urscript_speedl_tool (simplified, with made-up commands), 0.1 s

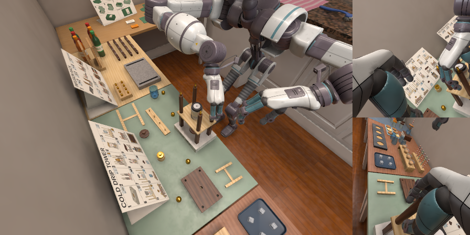R 148 610 462, 2 100 -3, -7 -3 -100, 37, tips 21 29 153, 33 87 154, 9 86 154. L 240 467 319, -34 94 -1, 94 34 1, 69, tips 21 -13 153, 29 -102 155, 5 -103 155. Base. Camera 861, -3 82 58, 100 4 0

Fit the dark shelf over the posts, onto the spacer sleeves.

right: speedl(in_tool([0.002, 0.003, -0.099, 0.00, 0.00, 0.00]), a=5)
right: rq_move(177)
right: set_thumb([0.000, 0.000, 0.000])
right: set_index([0.000, 0.000, 0.000])
right: set_middle([0.000, 0.000, 0.000])
left: speedl(in_tool([0.000, 0.000, 0.000, 0.00, 0.00, 0.00]), a=5)
left: rq_move(107)
left: set_thumb([0.000, 0.000, 0.000])
left: set_index([0.000, 0.000, 0.000])
left: set_middle([0.000, 0.000, 0.000])
set_base([0.000, 0.000, 0.00])
